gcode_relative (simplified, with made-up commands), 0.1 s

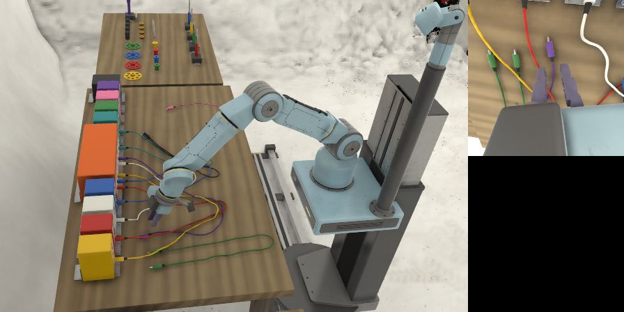R 721 195 67, 40 12 -91, 29 -96 0, 21. Base. Camera 719 1216 1138, -18 -77 -62, -98 17 7

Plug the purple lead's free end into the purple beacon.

G91 G1 X5.9 Y1.8 Z-12.0
